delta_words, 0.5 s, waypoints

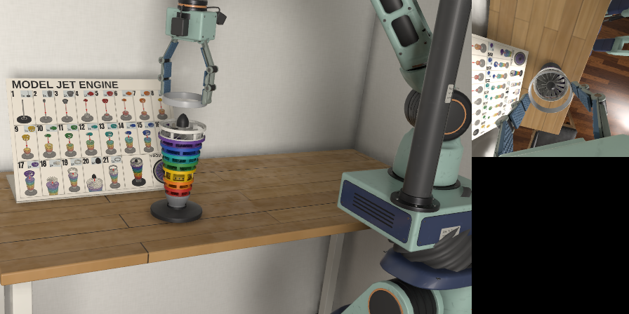R -89 248 1250, -1 100 1, 86 1 -51, 100. Base. Camera 1300, 3 30 95, 100 -10 0

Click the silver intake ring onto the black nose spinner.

R left 3 down 9 near 3 ccw 1 close 9 B500500500
